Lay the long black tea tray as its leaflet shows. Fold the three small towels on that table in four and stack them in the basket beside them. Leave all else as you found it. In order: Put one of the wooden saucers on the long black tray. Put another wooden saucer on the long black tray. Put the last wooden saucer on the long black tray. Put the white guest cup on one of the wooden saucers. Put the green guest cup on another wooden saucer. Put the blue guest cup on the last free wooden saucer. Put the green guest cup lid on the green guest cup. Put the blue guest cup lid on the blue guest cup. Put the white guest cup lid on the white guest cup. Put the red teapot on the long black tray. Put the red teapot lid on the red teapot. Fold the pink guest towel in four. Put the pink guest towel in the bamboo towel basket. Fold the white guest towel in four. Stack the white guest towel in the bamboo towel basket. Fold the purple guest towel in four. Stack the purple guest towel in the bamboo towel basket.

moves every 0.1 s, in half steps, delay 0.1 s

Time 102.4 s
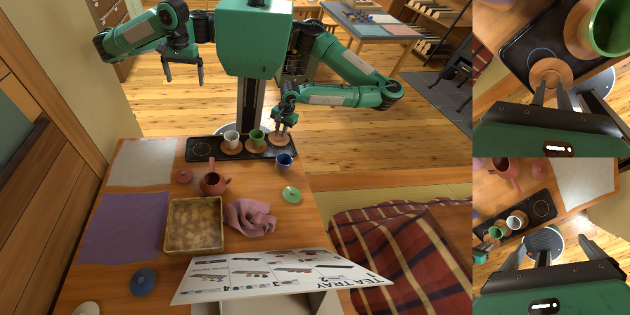C550 R456607429500600500402500519110e382591467 L555671431500600500424500565016e648615430

L499498502498500499494
L499498502
L499498502500500500497
hold
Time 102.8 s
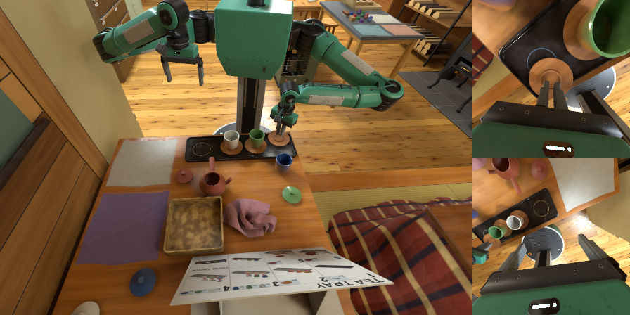C550 R456607429500600500402500519110e382591467 L555671431500600500424500565004e647615430

L502500501
L502502501
L500506500
L497508501e499500497
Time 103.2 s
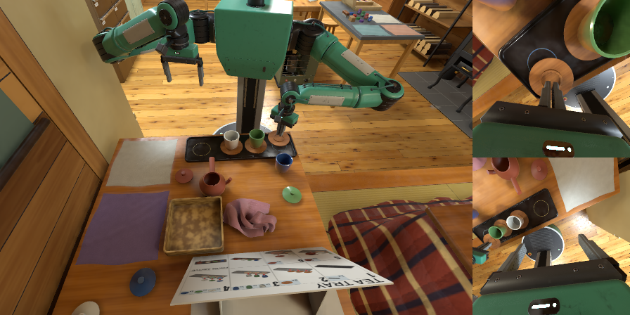C550 R456607429500600500402500519110e382591467 L555671431500600500424500565004e647616430

L499510502e499498497
L500510500
L500508500
L499508502
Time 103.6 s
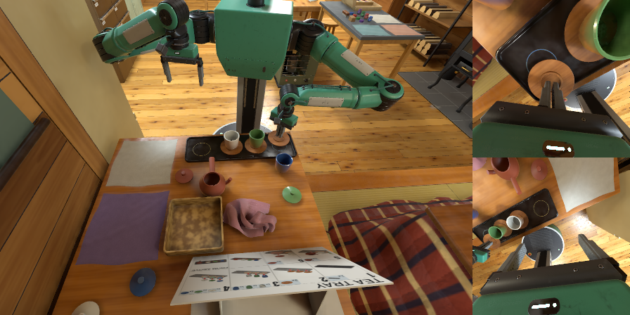C550 R456607429500600500402500519110e382591467 L555674430500600500424500565004e647616430

L499508502
hold
L500502500
L500502500
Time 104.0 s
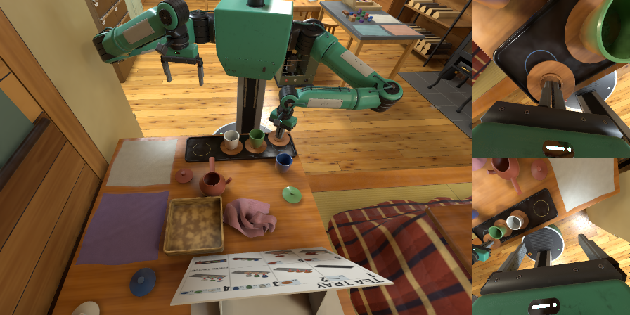C550 R456607429500600500402500519110e382591467 L555675430500600500424500565004e647617430

L501502503
L501502503
L501502503
L499502502
